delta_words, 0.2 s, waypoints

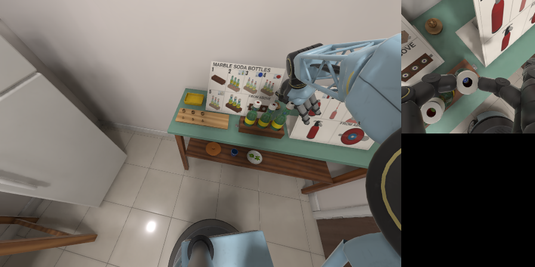R 442 457 481, 44 87 23, 58 -7 -82, 28, tips 0 -28 157, 30 102 174, 0 23 159, -30 99 175. Base. Head 83 55. Camera 676, 0 82 57, 100 0 0

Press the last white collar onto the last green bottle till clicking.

R down 8 away 1 tipaway 0 close 15t500518490i500507495m500473486r500500500 E499500
